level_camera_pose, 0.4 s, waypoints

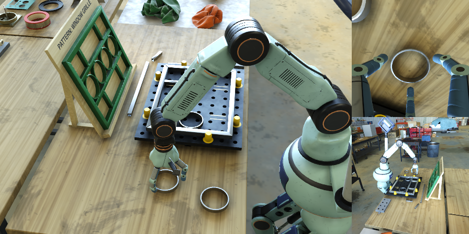R -45 1067 890, 0 100 0, -100 0 6, 106, tips 0 -61 146, 53 31 147, -53 31 147. Base. Camera 1098, 0 67 75, 100 1 0
R489767472500600500400500506106t500500500i500500500m500500500 B500500500

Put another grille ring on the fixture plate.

R489770473500600500400500506107i501500500m499500500
